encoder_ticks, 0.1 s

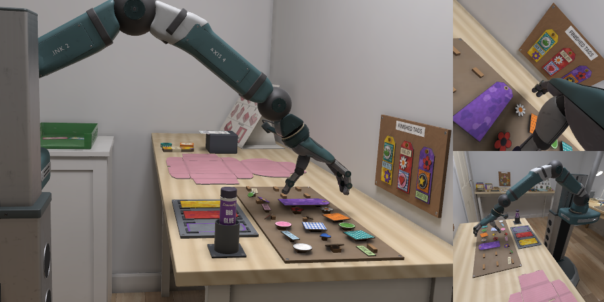R joints 89 50 76 16 0, 86 -707 51, 0 -1 -100, 2 -100 1, 96, tips 16 -25 115, 21 118 116, 4 119 118. Torso joints 595. Base. Camera -1024 -294 343, 97 -17 -17, -17 -98 4
3062,2621,2917,2226,2045,96,16,-25,115,21,118,116,4,119,118,595,0,0,2048

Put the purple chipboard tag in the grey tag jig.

3059,2621,2918,2225,2046,96,16,-26,114,21,119,116,4,119,118,595,11,0,2048
